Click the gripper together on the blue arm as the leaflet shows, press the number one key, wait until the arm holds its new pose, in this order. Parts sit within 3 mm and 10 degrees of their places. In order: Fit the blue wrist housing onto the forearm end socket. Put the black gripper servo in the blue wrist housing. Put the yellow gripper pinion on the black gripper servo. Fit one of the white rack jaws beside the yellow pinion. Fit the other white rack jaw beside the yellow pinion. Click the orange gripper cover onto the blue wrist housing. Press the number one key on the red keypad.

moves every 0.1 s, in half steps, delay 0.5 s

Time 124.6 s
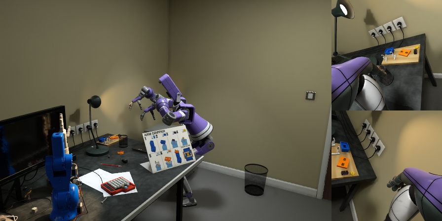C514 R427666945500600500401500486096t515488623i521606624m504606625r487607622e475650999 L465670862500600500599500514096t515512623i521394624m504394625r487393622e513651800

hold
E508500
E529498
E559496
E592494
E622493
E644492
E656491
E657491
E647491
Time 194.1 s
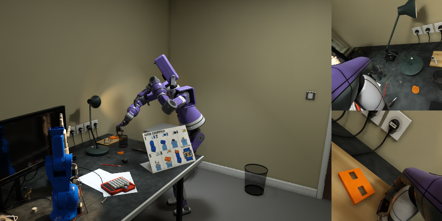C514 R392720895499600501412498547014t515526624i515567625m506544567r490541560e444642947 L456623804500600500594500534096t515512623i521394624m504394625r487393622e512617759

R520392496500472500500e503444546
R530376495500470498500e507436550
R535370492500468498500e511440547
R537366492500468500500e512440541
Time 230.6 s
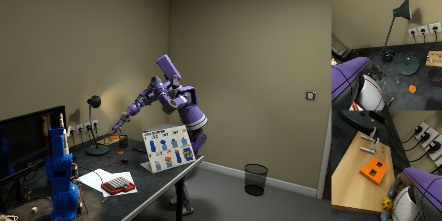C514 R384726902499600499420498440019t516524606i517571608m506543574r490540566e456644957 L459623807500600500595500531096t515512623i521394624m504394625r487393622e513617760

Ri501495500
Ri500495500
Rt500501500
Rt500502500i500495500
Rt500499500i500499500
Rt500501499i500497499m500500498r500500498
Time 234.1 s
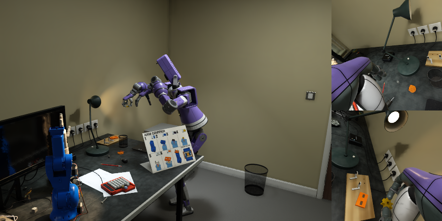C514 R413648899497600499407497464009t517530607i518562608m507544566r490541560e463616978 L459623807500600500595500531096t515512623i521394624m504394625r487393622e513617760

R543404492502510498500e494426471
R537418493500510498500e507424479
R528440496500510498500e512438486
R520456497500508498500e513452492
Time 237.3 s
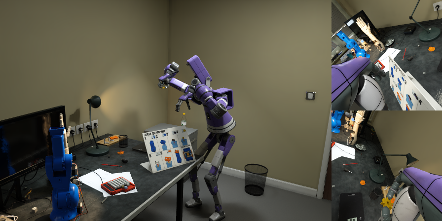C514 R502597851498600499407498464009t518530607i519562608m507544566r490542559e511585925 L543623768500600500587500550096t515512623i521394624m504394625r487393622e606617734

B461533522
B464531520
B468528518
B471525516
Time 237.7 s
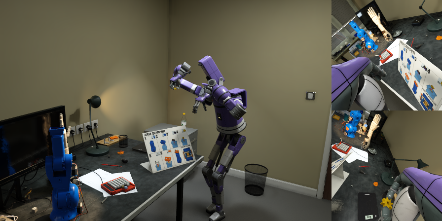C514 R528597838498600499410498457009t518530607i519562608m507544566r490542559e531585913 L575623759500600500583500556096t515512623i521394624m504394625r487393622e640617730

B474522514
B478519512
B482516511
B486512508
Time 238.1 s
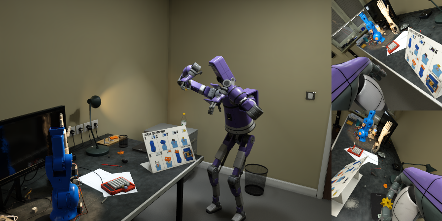C514 R550597829498600499412498452009t518530607i519562608m507544566r490542559e549585904 L602623753500600500579500561096t515512623i521394624m504394625r487393622e669617728

B491508505
B495505503
hold
B501502500
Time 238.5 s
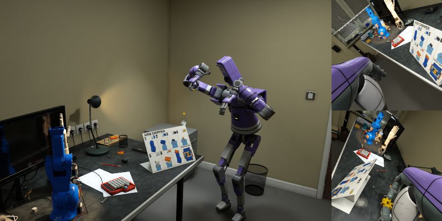C514 R566597824498600499415498448009t518530607i519562608m507544566r490542559e561585898 L621623750500600500576500564096t515512623i521394624m504394625r487393622e688617728

B504503498
B506505498
B508506497
B510508497
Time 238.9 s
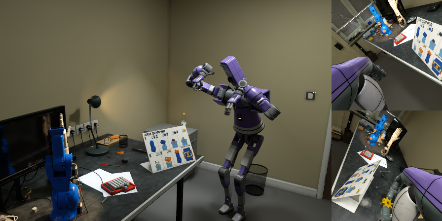C514 R572597822498600499415498447009t518530607i519562608m507544566r490542559e566585896 L628623749500600500575500566096t515512623i521394624m504394625r487393622e697617728

B512510496
B514512495
B517513494
B519514493
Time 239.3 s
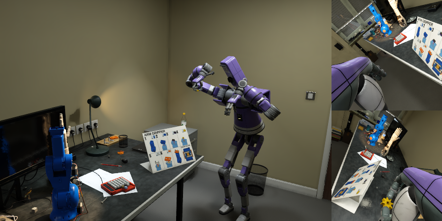C514 R571597821498600499415498447009t518530607i519562608m507544566r490542559e566585895 L628623748500600500575500566096t515512623i521394624m504394625r487393622e696617726

B521516493
B523518492
B524519492
B526521491
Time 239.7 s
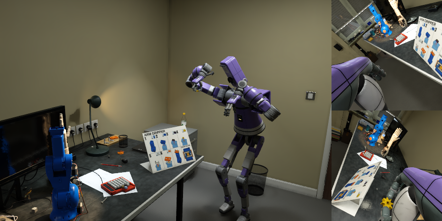C514 R570597816498600499415498448009t518530607i519562608m507544566r490542559e565585890 L625623742500600500576500565096t515512623i521394624m504394625r487393622e693617720

B528522490
B530523489
B533525489
B535527489
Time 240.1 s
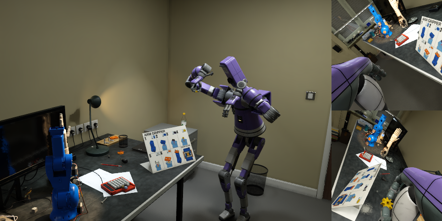C514 R567597807498600499414498450009t518530607i519562608m507544566r490542559e564585882 L621623733500600500578500563096t515512623i521394624m504394625r487393622e689617709

B536527488
B536528487
B538529486
B540531486
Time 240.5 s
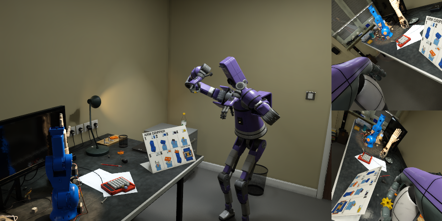C514 R563597796498600499412498452009t518530607i519562608m507544566r490542559e562585871 L615623720500600500579500561096t515512623i521394624m504394625r487393622e682617694

B543533486
B544534485
B544534485
B546535484
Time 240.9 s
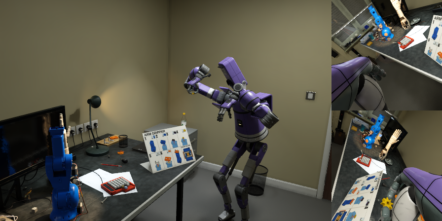C514 R557597782498600499411498455009t518530607i519562608m507544566r490542559e559585856 L606623704500600500581500558096t515512623i521394624m504394625r487393622e672617676

B546536484
B548537483
B549538483
B550538483
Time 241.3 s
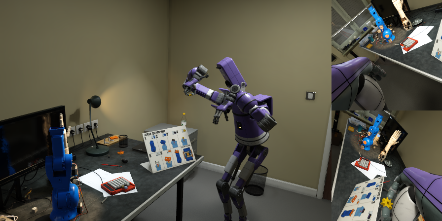C514 R550597765498600499409498459009t518530607i519562608m507544566r490542559e555585840 L596624686500600500584500555096t515512623i521394624m504394625r487393622e661617655

B551539483
B553540482
B553541482
B554541481
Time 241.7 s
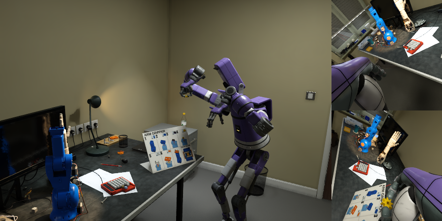C514 R542597748498600499407498463009t518530607i519562608m507544566r490542559e550585822 L583623666500600500586500551096t515512623i521394624m504394625r487393622e647617632

B554541481
B554541482
B554542482
B555542481
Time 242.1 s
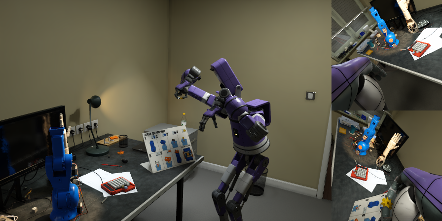C514 R531597729498600499405498468009t518530607i519562608m507544566r490542559e543585803 L569623645500600500589500546096t515512623i521394624m504394625r487393622e630617609

B556542480
B556542481
B555543481
B556543481
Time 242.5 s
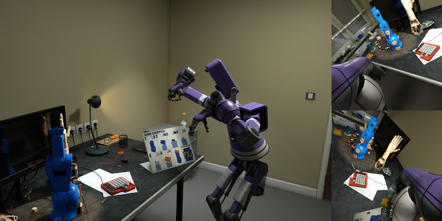C514 R519597710498600499404498473009t518530607i519562608m507544566r490542559e535585783 L552624624500600500591500542096t515512623i521394624m504394625r487393622e611617584

B556543481
B556542481
B556542481
B555542481
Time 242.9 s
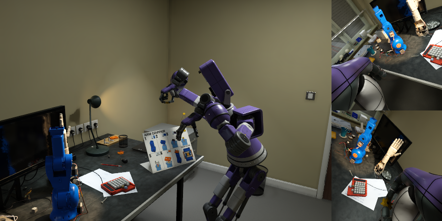C514 R505597691498600499402498478009t518530607i519562608m507544566r490542559e525585763 L533624603500600500593500536096t515512623i521394624m504394625r487393622e590617560

B553541482
B553541482
B552540482
B552540482
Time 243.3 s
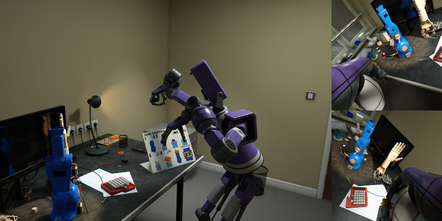C514 R490597672498600500401498484009t518530607i519562608m507544566r490542559e514585743 L514623583500600500595500531096t515512623i521394624m504394625r487393622e569617537

B550538483
B550538483
B550538482
B548537483
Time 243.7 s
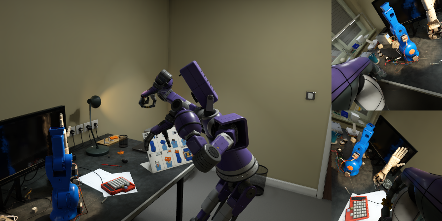C514 R475597655498600500401498489009t518530607i519562608m507544566r490542559e503585724 L494624565500600500596500526096t515512623i521394624m504394625r487393622e546617516

B548537483
B547536484
B545535485
B544534485
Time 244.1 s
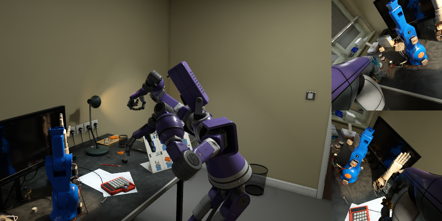C514 R460597640498600500400498494009t518530607i519562608m507544566r490542559e491585707 L474623549500600500598500521096t515512623i521394624m504394625r487393622e523617497

B542532486
B541531486
B538529487
B537529487
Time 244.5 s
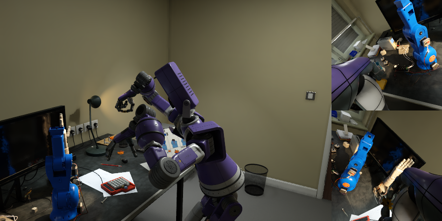C514 R445597626498600500400498499009t518530607i519562608m507544566r490542559e479585692 L455624535500600500599500516096t515512623i521394624m504394625r487393622e502617481

B536528487
B534526488
B532525489
B530524490
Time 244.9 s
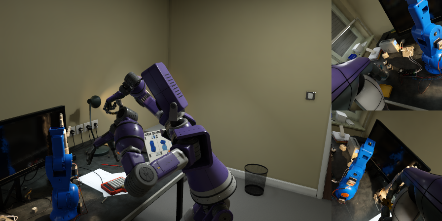C514 R431597614498600500400498503009t518530607i519562608m507544566r490542559e468585679 L437624522500600500599500512096t515512623i521394624m504394625r487393622e482617467

B528522490
B527521491
B525519491
B523517492
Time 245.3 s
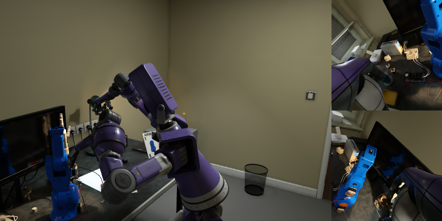C514 R419597605498600500400498507009t518530607i519562608m507544566r490542559e458585668 L421624513500600500600500509096t515512623i521394624m504394625r487393622e464617456

B521516493
B519515494
B516513494
B514512495
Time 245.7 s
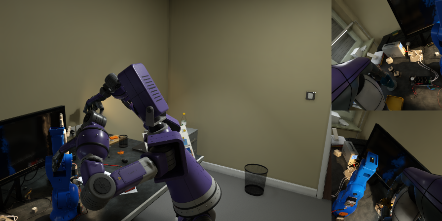C514 R409597598498600500400498510009t518530607i519562608m507544566r490542559e450585660 L409623506500600500600500506096t515512623i521394624m504394625r487393622e450617447

B512510496
B510508497
B509506497
B506505498
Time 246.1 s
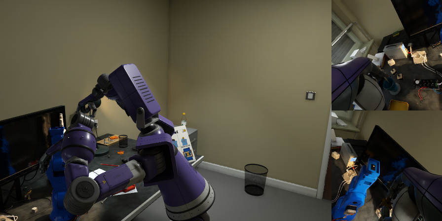C514 R401597593498600500401498512009t518530607i519562608m507544566r490542559e444585654 L399624501500600500600500504096t515512623i521394624m504394625r487393622e439617441

B504503498
hold
hold
hold
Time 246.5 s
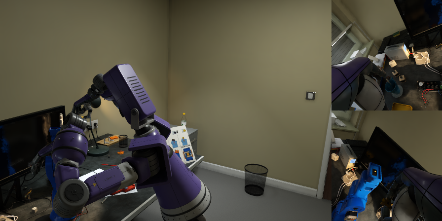C514 R397597589498600500401498513009t518530607i519562608m507544566r490542559e440585650 L393624497500600500600500502096t515512623i521394624m504394625r487393622e433617437

hold
hold
R495500498
R485502496
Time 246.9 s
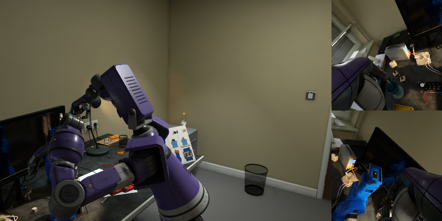C514 R395597589498600500401498514009t518530607i519562608m507544566r490542559e439585649 L391624497500600500600500502096t515512623i521394624m504394625r487393622e430617436

R472504491498498501500
R456506485
R440508480498498501500
R426510475496498502500
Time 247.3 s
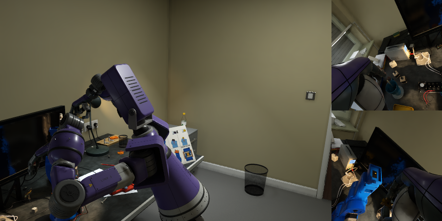C514 R395597589498600500401498514009t518530607i519562608m507544566r490542559e439585649 L391623497500600500600500502096t515512623i521394624m504394625r487393622e430617436

R419510474496496502500
R419512474496498502500
R435520479496498502500e476504478
R454528486
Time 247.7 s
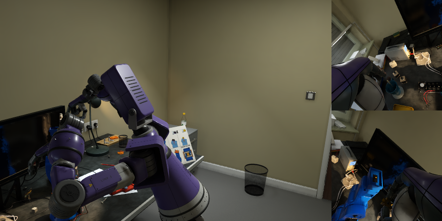C514 R390598587498600499401498513009t518530607i519562608m507544566r490542559e436586647 L391623497500600500600500502096t515512623i521394624m504394625r487393622e430617436

R477526493t499502499i500496499
R492520497
hold
R500504500
